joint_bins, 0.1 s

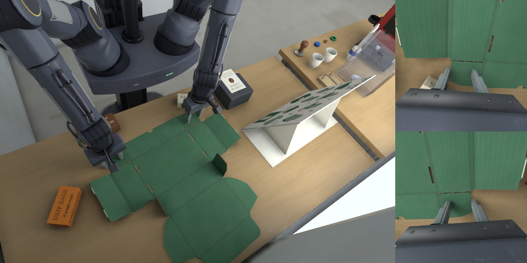R joints 12 41 -5 116 -33 23 8, 390 -265 15, -1 8 -100, 11 -99 -8, 46. L joints -29 52 -15 122 -15 12 39, 355 78 14, 0 -7 -100, 11 -99 7, 47. Torso joints 509. Base. Camera 766 -285 817, -37 37 -85, 51 85 15

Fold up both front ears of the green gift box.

142 124 141 126 136 136 116 101 140 121 137 130 127 129 122 102 128 128 128 128
